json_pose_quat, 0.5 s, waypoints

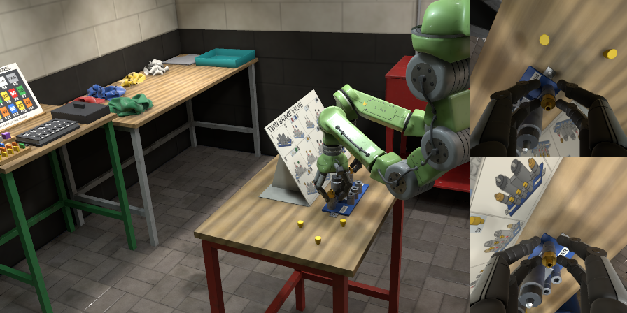R 427 -184 65, -1 0 -100, -83 -56 1, 25, tips 18 -20 147, 18 21 147, -18 20 147, -18 -20 147. L 406 22 65, 1 0 -100, 82 57 0, 25, tips 18 20 147, 18 -21 147, -18 -20 147, -18 20 146. Base. Camera -116 1402 882, 49 -77 -41, -86 -50 -9
{"right": {"position": [0.427, -0.184, 0.065], "rotation": [0.004, 0.884, -0.467, -0.002], "gripper": 0.025, "thumb": [0.018, -0.020, 0.147], "index": [0.018, 0.021, 0.147], "middle": [-0.018, 0.020, 0.147], "ring": [-0.018, -0.020, 0.147]}, "left": {"position": [0.406, 0.022, 0.065], "rotation": [0.003, 0.462, 0.887, 0.000], "gripper": 0.025, "thumb": [0.018, 0.020, 0.147], "index": [0.018, -0.021, 0.147], "middle": [-0.018, -0.020, 0.147], "ring": [-0.018, 0.020, 0.146]}, "base": [0.000, 0.000, 0.000]}

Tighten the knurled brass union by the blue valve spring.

{"right": {"position": [0.425, -0.186, 0.065], "rotation": [0.003, 0.844, -0.536, -0.001], "gripper": 0.000, "thumb": [0.018, 0.000, 0.138], "index": [0.018, -0.007, 0.134], "middle": [-0.018, -0.008, 0.135], "ring": [-0.018, 0.008, 0.134]}, "left": {"position": [0.409, 0.023, 0.065], "rotation": [-0.002, 0.532, 0.846, 0.000], "gripper": 0.000, "thumb": [0.018, -0.001, 0.138], "index": [0.018, 0.010, 0.133], "middle": [-0.018, 0.010, 0.132], "ring": [-0.018, -0.010, 0.133]}}
